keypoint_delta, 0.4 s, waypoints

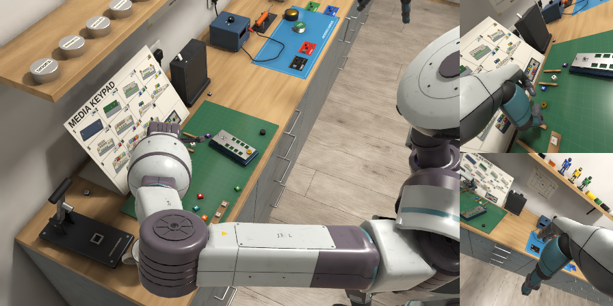R 486 692 1161, 0 100 0, -86 0 51, 119, tips 21 -14 152, 30 130 154, 6 130 155. L -175 1027 846, 1 100 0, 26 0 -97, 12, tips 25 -35 134, 26 -81 136, 8 -54 93. Camera 1097, 1 77 64, 100 -1 0

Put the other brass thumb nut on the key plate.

R500499500500500501499500499t500500500i500500500 L488538496502500499490499504t500500500i500499499m500500500
